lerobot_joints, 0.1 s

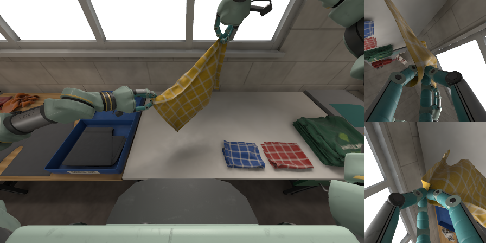R joints 120 25 -92 76 117 -106 -54, 658 -159 1363, 58 -6 -81, -59 66 -47, 0, tips 0 -5 146, 3 9 148, -8 -1 148. L joints 72 63 -70 133 65 -41 -41, 507 123 1192, 61 -70 -37, 73 68 -6, 0, tips 0 6 147, 7 -5 149, -6 -1 148. Torso joints 469. Base. Head 0 49. Camera 105 1 1502, 66 0 -75, 0 -100 0
{"right_j1.pos": 119.9, "right_j2.pos": 25.0, "right_j3.pos": -91.6, "right_j4.pos": 76.0, "right_j5.pos": 117.1, "right_j6.pos": -105.9, "right_j7.pos": -54.0, "right_grip.pos": 0, "right_thumb_x.pos": 0.0, "right_thumb_y.pos": -5.0, "right_thumb_z.pos": 146.3, "right_index_x.pos": 3.1, "right_index_y.pos": 9.1, "right_index_z.pos": 147.7, "right_middle_x.pos": -8.2, "right_middle_y.pos": -1.4, "right_middle_z.pos": 147.6, "left_j1.pos": 71.7, "left_j2.pos": 63.2, "left_j3.pos": -70.0, "left_j4.pos": 132.7, "left_j5.pos": 64.7, "left_j6.pos": -41.0, "left_j7.pos": -41.2, "left_grip.pos": 0, "left_thumb_x.pos": 0.0, "left_thumb_y.pos": 6.4, "left_thumb_z.pos": 147.5, "left_index_x.pos": 7.4, "left_index_y.pos": -5.2, "left_index_z.pos": 149.0, "left_middle_x.pos": -6.4, "left_middle_y.pos": -1.4, "left_middle_z.pos": 148.1, "t1.pos": 469.1, "forward.pos": 0.0, "left.pos": 0.0, "turn_left.pos": 0.0, "pan.pos": 0.0, "tilt.pos": 48.6}

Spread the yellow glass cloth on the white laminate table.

{"right_j1.pos": 116.6, "right_j2.pos": 27.9, "right_j3.pos": -90.3, "right_j4.pos": 80.4, "right_j5.pos": 114.5, "right_j6.pos": -102.8, "right_j7.pos": -58.4, "right_grip.pos": 29, "right_thumb_x.pos": 0.0, "right_thumb_y.pos": 21.0, "right_thumb_z.pos": 127.9, "right_index_x.pos": -28.6, "right_index_y.pos": -16.1, "right_index_z.pos": 116.5, "right_middle_x.pos": 28.2, "right_middle_y.pos": -16.2, "right_middle_z.pos": 116.1, "left_j1.pos": 81.3, "left_j2.pos": 63.2, "left_j3.pos": -74.1, "left_j4.pos": 127.8, "left_j5.pos": 80.2, "left_j6.pos": -48.7, "left_j7.pos": -47.3, "left_grip.pos": 30, "left_thumb_x.pos": 0.0, "left_thumb_y.pos": -21.9, "left_thumb_z.pos": 127.7, "left_index_x.pos": -29.6, "left_index_y.pos": 16.7, "left_index_z.pos": 115.8, "left_middle_x.pos": 28.9, "left_middle_y.pos": 16.4, "left_middle_z.pos": 115.9, "t1.pos": 469.5, "forward.pos": 0.0, "left.pos": 0.1, "turn_left.pos": 0.0, "pan.pos": 0.0, "tilt.pos": 48.6}
